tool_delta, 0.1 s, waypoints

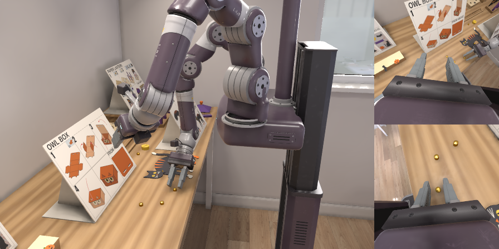R -46 649 1148, -26 68 -68, -94 0 35, 33. L -164 345 853, -43 67 60, 81 -1 58, 50. Base. Camera 1478, 0 33 94, 100 0 0

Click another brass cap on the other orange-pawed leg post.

R495501504499498501500 L501501500 B499501500
